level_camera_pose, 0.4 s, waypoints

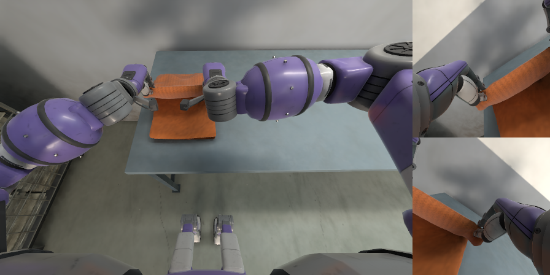R 10 342 385, -1 88 47, -3 -47 88, 0, tips 20 34 124, 21 51 126, 3 48 126, -13 47 122. L -194 342 378, -2 88 47, 3 47 -88, 1, tips 14 -33 124, 21 -50 126, 4 -50 127, -13 -46 121. Base. Head 0 62. Camera 1320, 0 88 47, 100 0 0
R502586346499588547497453588000t500500500i500500500m500500500r500500500 L451585345498588547503547412001t500500500i500500500m500500500r500500500 B500500500 E500500

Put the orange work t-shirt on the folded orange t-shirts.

R503603329498585552497448585000t502543476i496472484m502486491 L452603327498585553504553415000t508457476i496528484m502515491r501505497
